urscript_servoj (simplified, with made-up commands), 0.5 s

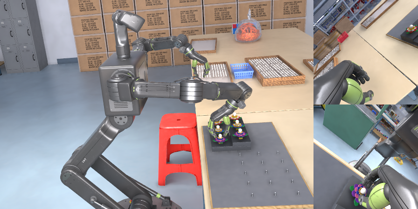R joints 92 19 -108 67 -57 102 42, 452 -130 73, 0 0 -100, -100 -8 0, 24, tips 14 27 124, 22 66 125, 4 67 125, -13 67 122, -27 69 110. L joints 83 102 -70 132 82 -66 31, 356 384 201, -1 0 -100, -100 5 1, 25, tips 15 -27 125, 21 -66 125, 4 -67 125, -13 -67 122, -28 -69 109. Torso joints 346. Base. Camera 447 -1673 815, -16 92 -35, 99 14 -9
right: servoj([1.6042, 0.3253, -1.8850, 1.1765, -0.9919, 1.7865, 0.7352])
right: rq_move(190)
right: set_thumb([0.014, 0.027, 0.124])
right: set_index([0.022, 0.066, 0.125])
right: set_middle([0.004, 0.067, 0.125])
right: set_ring([-0.013, 0.067, 0.122])
right: set_little([-0.027, 0.069, 0.110])
left: servoj([1.4428, 1.7769, -1.2221, 2.3008, 1.4242, -1.1584, 0.5333])
left: rq_move(190)
left: set_thumb([0.015, -0.027, 0.125])
left: set_index([0.021, -0.066, 0.125])
left: set_middle([0.004, -0.067, 0.125])
left: set_ring([-0.013, -0.067, 0.122])
left: set_little([-0.028, -0.069, 0.109])
set_torso([0.346])
set_base([0.000, 0.000, 0.0000])

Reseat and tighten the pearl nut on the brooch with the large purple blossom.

right: servoj([1.6094, 0.2913, -1.8939, 1.1776, -1.0428, 1.8281, 0.6258])
right: rq_move(191)
right: set_middle([0.004, 0.068, 0.125])
set_base([0.000, 0.000, -0.0001])
